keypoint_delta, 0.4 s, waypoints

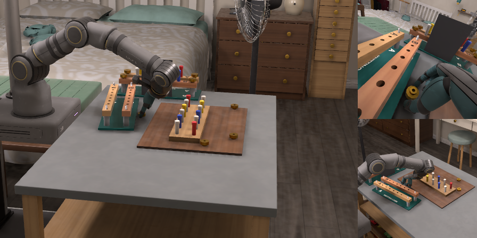R -106 649 1846, -43 90 5, 12 0 99, 21, tips 12 16 104, 13 62 105, 5 37 63. Base. Camera 662, 1 34 94, 100 -2 0

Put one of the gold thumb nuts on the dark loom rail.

R499501500502500511500500490t501508500i500494500m500500500 B500500500
